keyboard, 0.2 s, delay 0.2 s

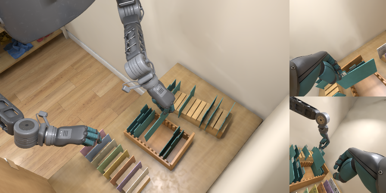R -228 763 284, 50 86 0, 86 -50 1, 10, tips 15 34 124, 24 59 125, 6 59 126, -10 40 66. L 25 811 420, 9 100 2, -78 6 63, 0, tips 15 -40 124, 24 -53 126, 6 -54 125, -11 -43 55. Base. Camera 1063, -6 86 51, 100 7 0

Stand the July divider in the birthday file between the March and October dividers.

R> x1 L> d1 f8 k1 q1 l1
